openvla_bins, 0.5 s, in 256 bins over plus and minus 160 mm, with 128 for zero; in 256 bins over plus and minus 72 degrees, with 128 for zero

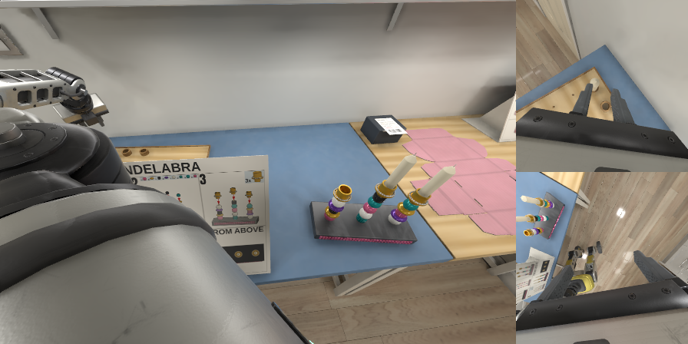R 437 52 -56, 0 67 74, 72 51 -47, 110. L -572 -163 643, -43 27 86, 67 -55 50, 34. Base. Head 44 48. Camera 516, 0 -67 -74

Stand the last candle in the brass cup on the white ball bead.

128 128 128 128 128 128 255 107 128 133 128 128 128 78 128 128 128 128 128
